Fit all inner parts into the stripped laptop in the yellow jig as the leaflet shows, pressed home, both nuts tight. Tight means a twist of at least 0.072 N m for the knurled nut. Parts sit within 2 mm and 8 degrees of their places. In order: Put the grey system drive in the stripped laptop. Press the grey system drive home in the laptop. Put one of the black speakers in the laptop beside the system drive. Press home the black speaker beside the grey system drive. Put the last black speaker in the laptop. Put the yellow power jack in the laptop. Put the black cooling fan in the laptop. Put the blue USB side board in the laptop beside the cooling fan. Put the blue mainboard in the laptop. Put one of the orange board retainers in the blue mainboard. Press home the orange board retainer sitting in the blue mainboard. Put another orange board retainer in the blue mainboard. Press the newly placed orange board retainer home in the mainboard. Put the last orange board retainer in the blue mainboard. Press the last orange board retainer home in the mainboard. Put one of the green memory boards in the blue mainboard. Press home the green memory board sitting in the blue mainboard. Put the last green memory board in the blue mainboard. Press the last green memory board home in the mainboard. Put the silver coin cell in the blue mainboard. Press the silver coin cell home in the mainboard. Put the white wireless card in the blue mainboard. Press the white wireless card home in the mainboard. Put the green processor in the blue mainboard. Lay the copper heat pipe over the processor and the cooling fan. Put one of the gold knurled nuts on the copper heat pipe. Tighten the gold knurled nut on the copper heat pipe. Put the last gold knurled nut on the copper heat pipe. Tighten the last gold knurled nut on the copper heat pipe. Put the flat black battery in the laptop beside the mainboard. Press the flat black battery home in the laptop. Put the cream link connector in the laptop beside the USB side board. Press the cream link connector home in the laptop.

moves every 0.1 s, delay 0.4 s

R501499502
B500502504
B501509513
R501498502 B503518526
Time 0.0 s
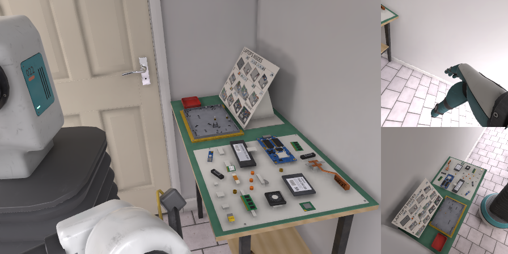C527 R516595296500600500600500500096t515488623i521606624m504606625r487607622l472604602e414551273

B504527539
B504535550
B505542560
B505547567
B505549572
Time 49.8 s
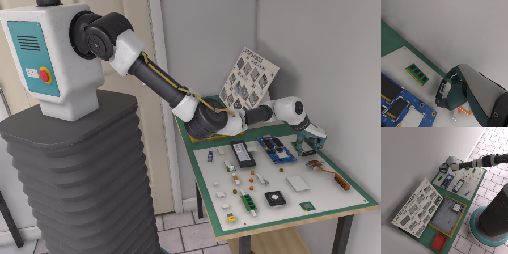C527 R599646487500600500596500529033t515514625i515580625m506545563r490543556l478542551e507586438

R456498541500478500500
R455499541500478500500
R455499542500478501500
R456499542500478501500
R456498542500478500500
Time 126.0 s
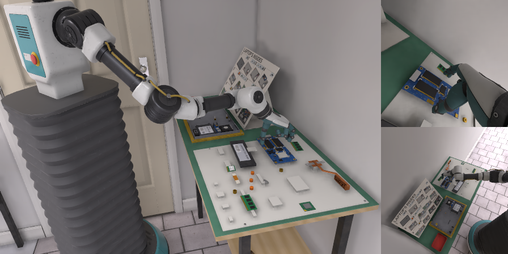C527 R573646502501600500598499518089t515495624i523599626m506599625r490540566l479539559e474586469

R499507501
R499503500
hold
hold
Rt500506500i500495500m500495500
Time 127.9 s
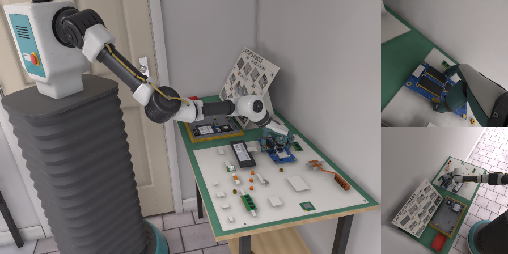C527 R574653502501600501598499518080t515500624i523594625m506594625r490540561l479540555e473589474

hold
R498495501i500494501m500494500r500501499l500501499
R498490501
R498480500
R496473501r499502499l500501499
R489472504
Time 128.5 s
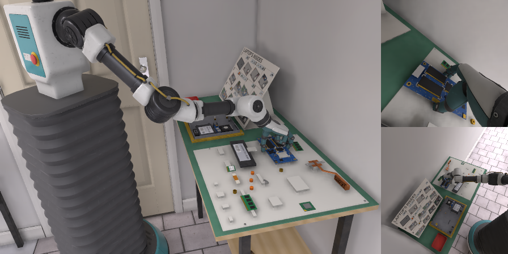C527 R573653502501600501598499518080t515500624i523594626m506594625r490541557l479540552e473589473

R480474507
R469482511
R461490516
R458496523500500501500
R460498530
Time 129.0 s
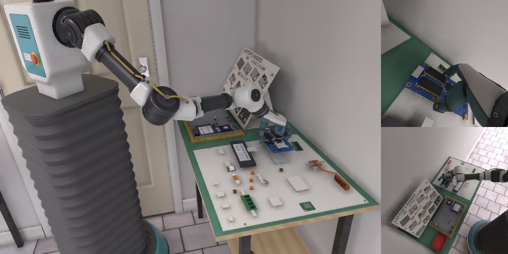C527 R569641504502600500598498517079t515500624i524594626m506594625r490543556l478542551e472585462

R466499537
R473499542500499501500
R479499548
R483499549
R485499550
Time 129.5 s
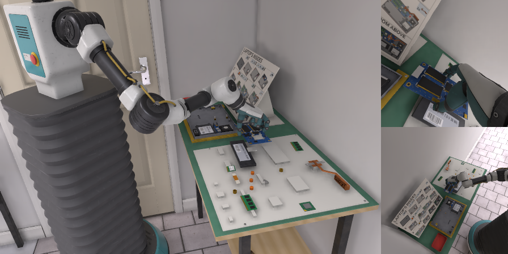C527 R549639516501600500598499517079t515500624i524594626m506594625r490543556l478542551e463590458

R485499549
R485499549
R485498549
R485498548500499499500
R485498549
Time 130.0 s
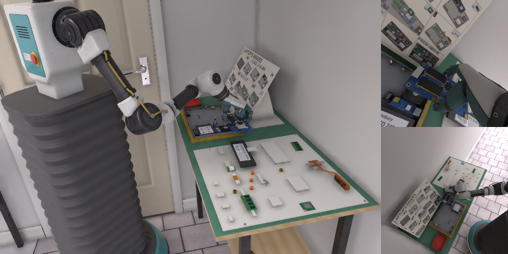C527 R539639542501600500598499518079t515500624i524594626m506594625r490543556l478542551e454604485

R485498548
R485498547
R485499544t501513500
R487499538
R490504531
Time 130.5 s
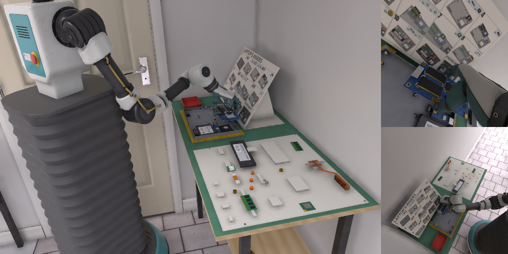C527 R530639570501600500598499519079t515500624i524594626m506594625r490543556l478542551e445606512

R492509523
R495514513t501511501
R497515505t501510501i499496500m500495500
R498512502t501509501m500496500
R498506501t500509501l500500501
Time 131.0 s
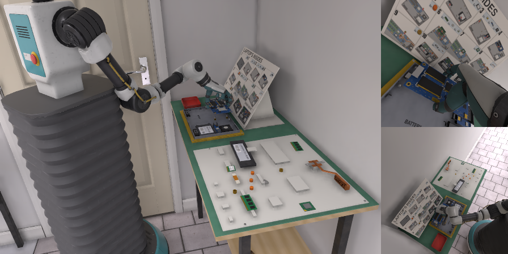C527 R524642586501600500598499519079t516500624i524594626m506594625r490543556l478542551e440602528

R499501500t500510501i500495501
R499499500
Rt499511501i500494501m500495500l501500500
Rt499512501
Rt500513500m500494500
